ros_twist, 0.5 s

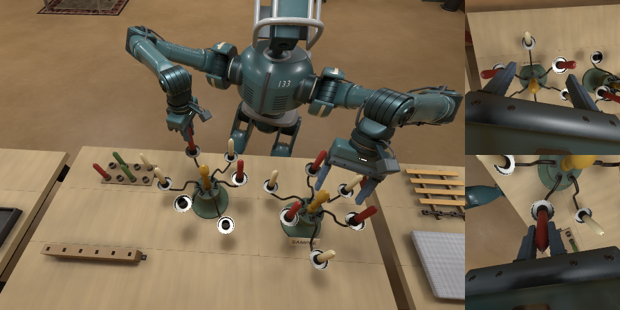R 421 -169 303, 0 1 -100, 100 6 0, 19. L 489 284 383, 42 0 -91, 1 -100 1, 85. Base. Camera 781 126 846, -52 -20 -83, -38 93 1

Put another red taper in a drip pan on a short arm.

right_twist: {linear: {x: 0.002, y: 0.000, z: -0.033}, angular: {x: 0.00, y: 0.00, z: 0.00}}
right_gripper: {position: 0.000}
left_twist: {linear: {x: 0.000, y: 0.000, z: 0.000}, angular: {x: 0.00, y: 0.00, z: 0.00}}
left_gripper: {position: 0.085}
cmd_vel: {linear: {x: 0.000, y: 0.000}, angular: {z: 0.000}}
